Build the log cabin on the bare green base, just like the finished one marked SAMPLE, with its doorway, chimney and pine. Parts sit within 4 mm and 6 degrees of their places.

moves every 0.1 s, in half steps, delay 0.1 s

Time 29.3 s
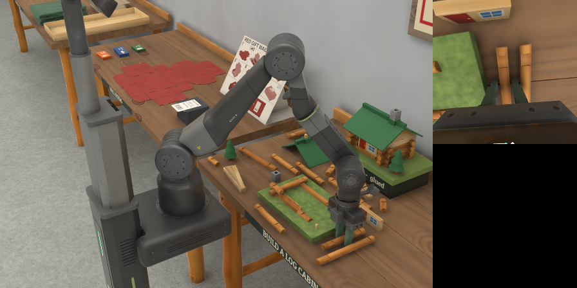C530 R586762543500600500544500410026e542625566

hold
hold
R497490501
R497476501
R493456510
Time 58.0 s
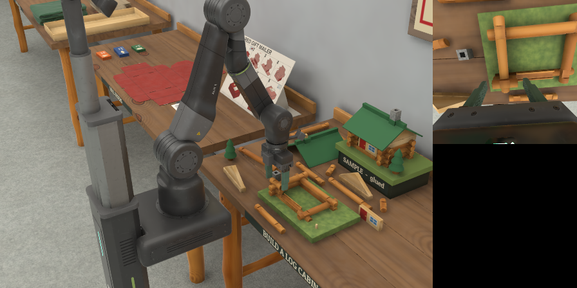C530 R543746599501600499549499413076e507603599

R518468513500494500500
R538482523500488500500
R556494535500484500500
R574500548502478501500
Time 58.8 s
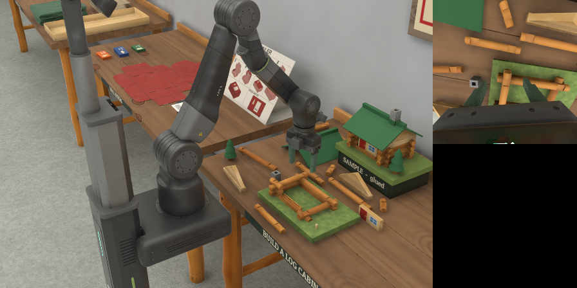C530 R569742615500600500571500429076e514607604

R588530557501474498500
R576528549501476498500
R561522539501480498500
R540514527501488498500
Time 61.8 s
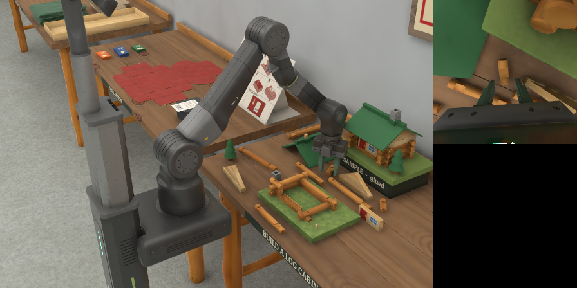C530 R592760630500600500585500447042e536629617

hold
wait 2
R498498499500500500460
R498498499500500500460
R500498500500500500460
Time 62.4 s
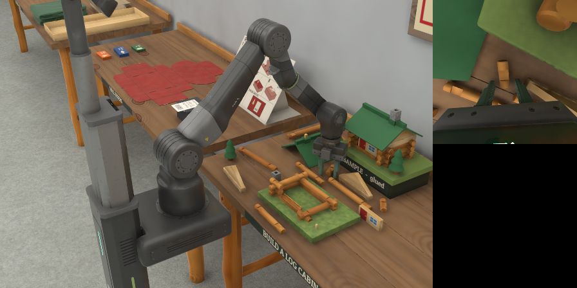C530 R592762630500600500585500447042e537630618

R500498500500500500467
R498500499
hold
R498490499
R497476496
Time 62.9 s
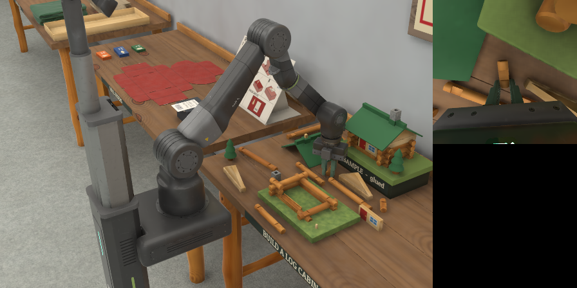C530 R592762630500600500585500447019e537630618

R494454486500494500500
R485430468500486500500
R475426443500476500500
R465444418500464500500
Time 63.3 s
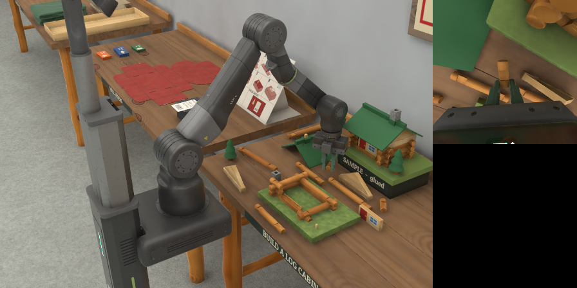C530 R591753627500600500588500452019e532623613

R458468396500454500500
R452488385500450500500
R451498382500448500500
R449500381497446501500
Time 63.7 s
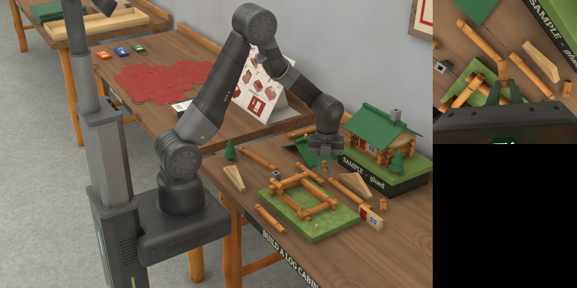C530 R582745605501600501598500482019e525613600

R450498379497446501500
R450498379498446499500
R453502387498450499500
R457510403498456499500
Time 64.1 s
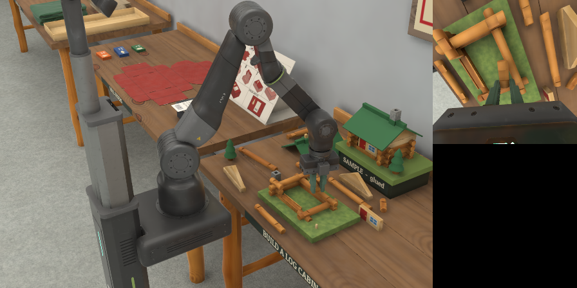C530 R572745579500600501597500523019e521608587

R468516426498466499500
R479520452498478499500
R488518474499488502500
hold
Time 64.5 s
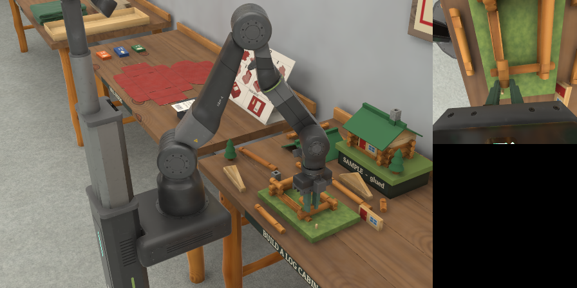C530 R564748562501600501588499548019e522608578

hold
hold
hold
hold
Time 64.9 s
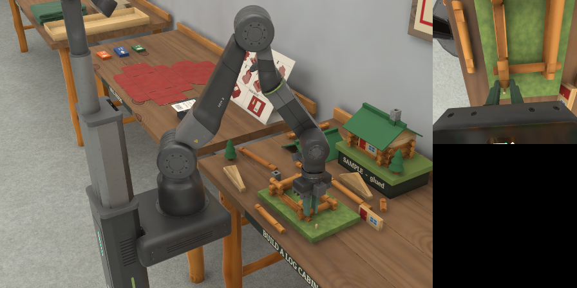C530 R564749561500600500587500549019e523609577

hold
R499500502
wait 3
R497504501
R497510501
R497514501
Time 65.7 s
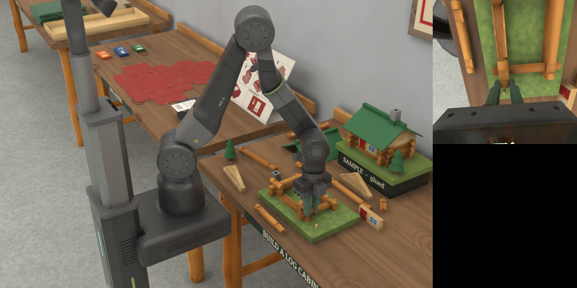C530 R564750561500600500587500549019e524609577

R497518501
R497516501
R500510500
hold
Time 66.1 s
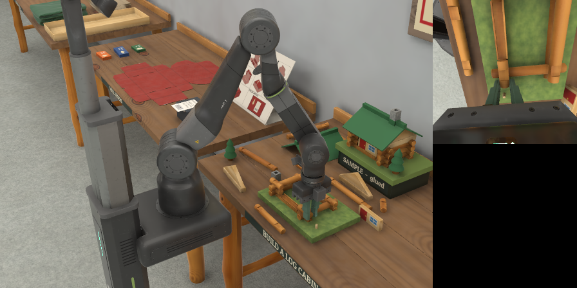C530 R564753561500600500587500549019e527611577

hold
R497502501
hold
R497500501498500499510
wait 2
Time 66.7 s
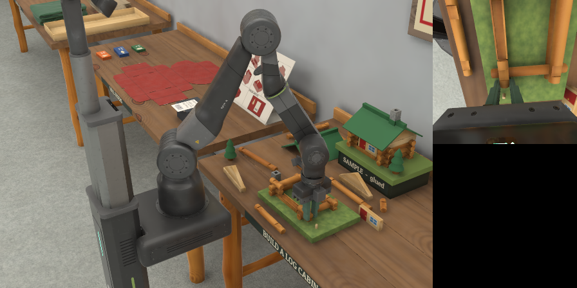C530 R564754561500600500587500549019e527612577

hold
hold
hold
hold
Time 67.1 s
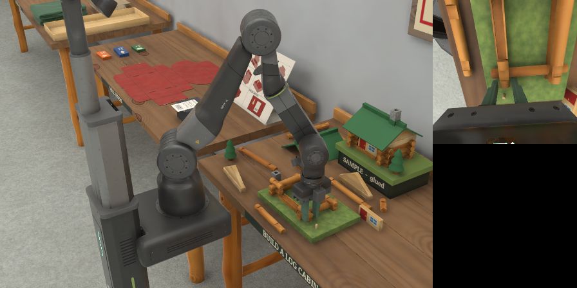C530 R564754561500600500587500549029e528612578

hold
R498484499500500500513
R497468501
R489460504
R480462508
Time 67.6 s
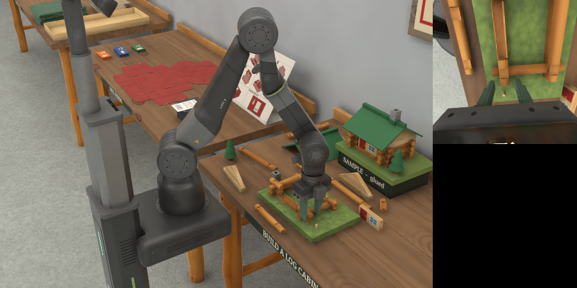C530 R564751561500600500587500549042e525610578

R461476512
R441492520
R422500526500502500500
R409504531
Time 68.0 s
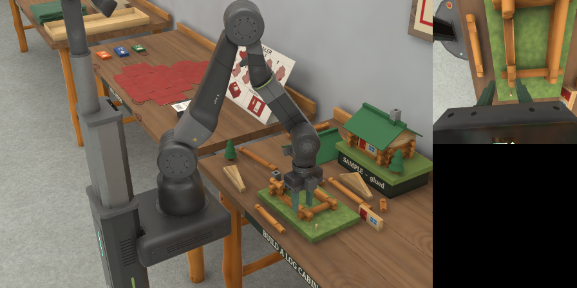C530 R558745563500600500587500549042e516605579

R412516528
R428526524
R450524515
R469516509
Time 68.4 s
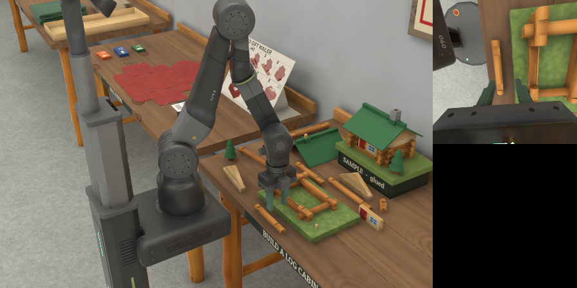C530 R538749570500600500588500548042e511603583

hold
R496500503
hold
hold
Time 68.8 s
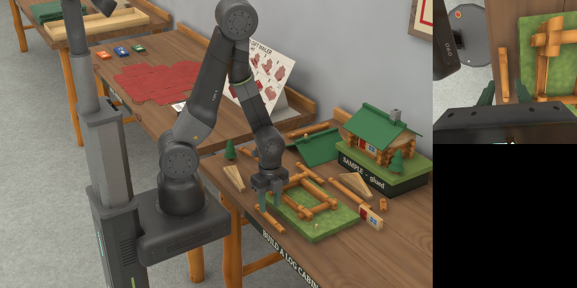C530 R534751571500600500588500548042e512603585

R498516499500502500500
R498534499500504500500
R498544499
R498544499
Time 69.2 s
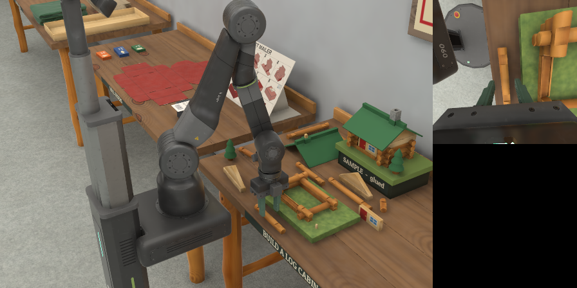C530 R534756571500600500588500547042e518606585

R498532499
R500518500
R500508500
hold
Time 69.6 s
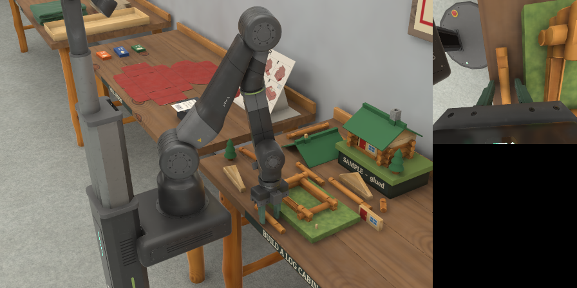C530 R534762571500600500588500547042e528612587

R497500501
hold
R498498499500500500460
R498498499500500500460
R499500502500500500460
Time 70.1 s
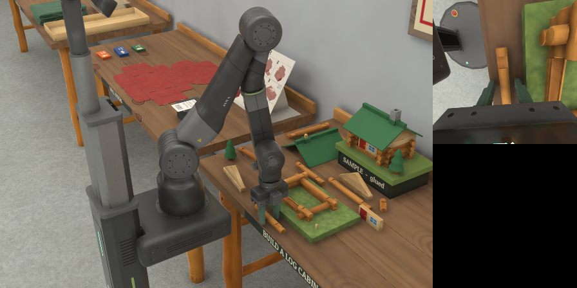C530 R534762571500600500588500547042e528613587

R499500502
R498500499500500500473
hold
R498496499
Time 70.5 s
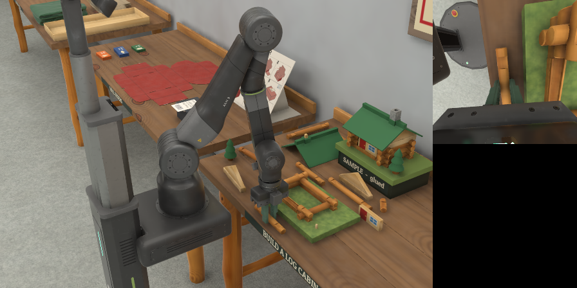C530 R534762571500600500588500547019e528613587

R499484502
R500466500500502500500
R506438501500510500500
R515418501500520500500
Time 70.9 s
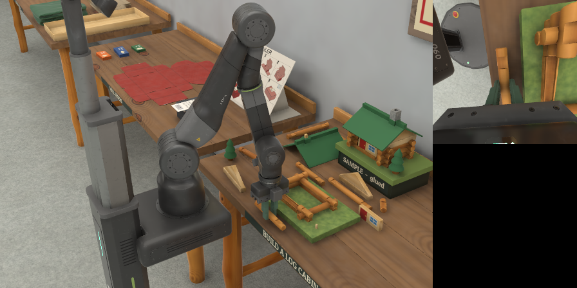C530 R534759571500600500589500546019e523609586

R535420502500542500500
R556434503500566500500
R574462503500584500500
R581486504500594500500
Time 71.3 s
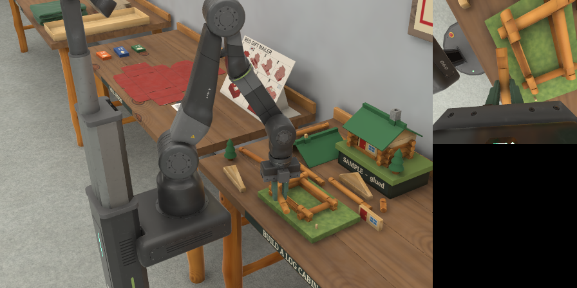C530 R544741571500600500600500508019e504600583

R583498503500598500500
R583502503500596500500
R576514504501590498500
R567526504501582498500
